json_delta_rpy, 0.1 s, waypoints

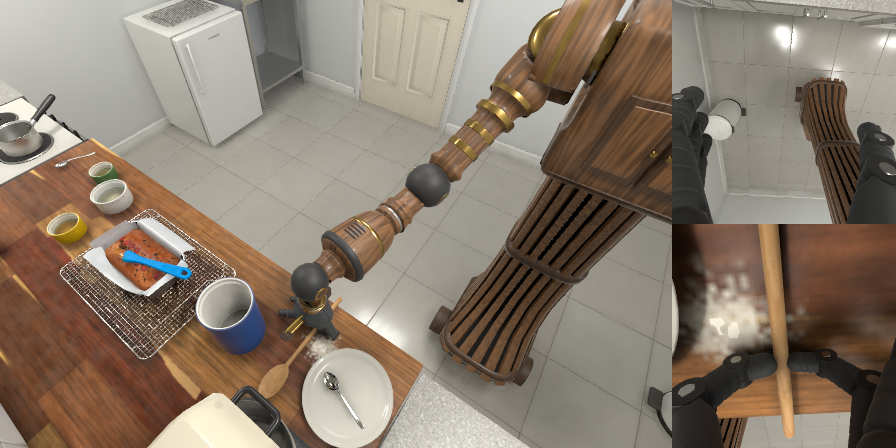R 642 -423 1, 0 0 -100, 0 -100 0, 6, tips 0 -14 128, 23 99 133, 0 10 129, -23 99 133. L 435 370 398, 0 0 -100, 0 -100 0, 126, tips 0 76 145, 23 -74 147, 0 -74 147, -23 -74 147. Camera 875 -170 835, -50 -39 -78, -60 80 -2

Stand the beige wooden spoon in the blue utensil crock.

{"right": {"position": {"x": 0.4, "y": 0.4, "z": 8.9}, "rotation": {"roll": 0.1, "pitch": 0.0, "yaw": 0.4}, "grip": 0.00, "thumb": {"thumb_x": 0.0, "thumb_y": 15.0, "thumb_z": -10.4}, "index": {"index_x": 0.0, "index_y": -8.5, "index_z": 6.6}, "middle": {"middle_x": 0.0, "middle_y": -23.9, "middle_z": -17.4}, "ring": {"ring_x": 0.0, "ring_y": -7.7, "ring_z": 5.7}}, "left": {"position": {"x": 0.3, "y": 0.1, "z": -0.4}}}
